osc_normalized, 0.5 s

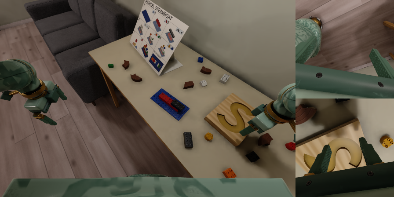R 318 -403 96, -1 0 -100, -46 89 0, 58. L 396 373 113, 1 1 -100, 100 1 1, 110. Base. Head 0 56. Camera 137 -1 579, 56 0 -83, 0 -100 0

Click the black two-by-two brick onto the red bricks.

[0.000, 0.000, 0.000, 0.000, 0.000, 0.000, -0.06, 0.000, 0.000, 0.000, 0.000, 0.000, 0.000, -1.00, -0.258, 0.032, -0.186, 0.000, 0.000]
